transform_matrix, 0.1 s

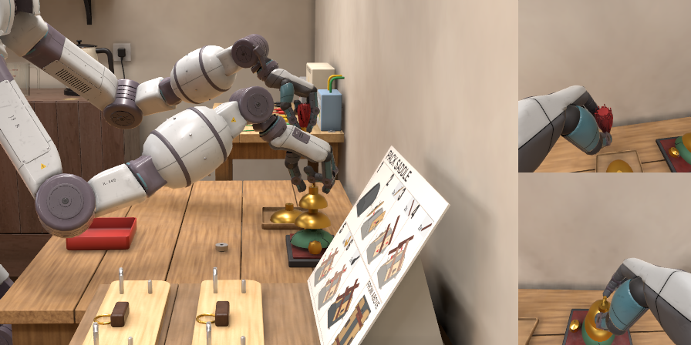R 830 -194 166, 17 37 -91, 91 -42 0, 20, tips 21 30 153, 23 86 155, 9 54 93. L 856 112 254, 5 -40 -91, -100 -9 -1, 0, tips 22 -45 153, 24 -74 154, 9 -56 78. Base. Camera 492 -1942 590, 12 97 -22, 99 -12 0
right matrix: 0.380 0.910 0.168 0.830 0.831 -0.415 0.370 -0.194 0.406 -0.001 -0.914 0.166; gripper: 0.020; thumb: 0.021 0.030 0.153; index: 0.023 0.086 0.155; middle: 0.009 0.054 0.093
left matrix: 0.076 -0.996 0.045 0.856 -0.911 -0.087 -0.403 0.112 0.406 -0.011 -0.914 0.254; gripper: 0.000; thumb: 0.022 -0.045 0.153; index: 0.024 -0.074 0.154; middle: 0.009 -0.056 0.078
base: 0.000 0.000 0.000

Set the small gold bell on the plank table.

right matrix: 0.380 0.910 0.169 0.829 0.831 -0.415 0.370 -0.194 0.407 -0.001 -0.914 0.165; thumb: 0.021 0.031 0.153; index: 0.023 0.085 0.154; middle: 0.008 0.054 0.092
left matrix: 0.076 -0.996 0.045 0.856 -0.911 -0.087 -0.403 0.113 0.406 -0.011 -0.914 0.255; thumb: 0.025 -0.065 0.145; index: 0.027 -0.055 0.147
